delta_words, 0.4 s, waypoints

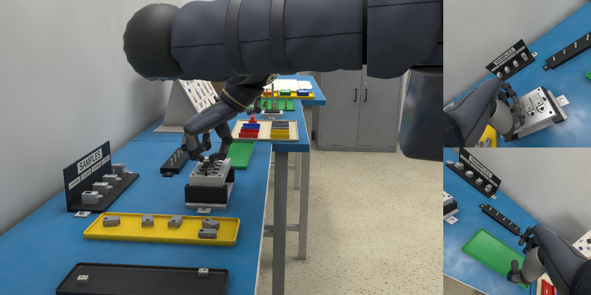R 44 220 1150, 0 100 0, -99 0 13, 22, tips 17 21 107, 17 72 108, 6 44 74, -10 41 66, -21 39 60. L -35 263 871, 0 100 3, 100 0 -5, 2, tips 18 -33 107, 19 -56 109, 7 -45 63, -10 -43 56, -22 -42 51. Base. Camera 331, 0 26 97, 100 1 0

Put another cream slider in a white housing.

R right 0 open 1t500500499i500500500m500500500r500499500l501500499 L down 5 close 2t501491496i501508495m500500501r500500500l500500500 B500500500
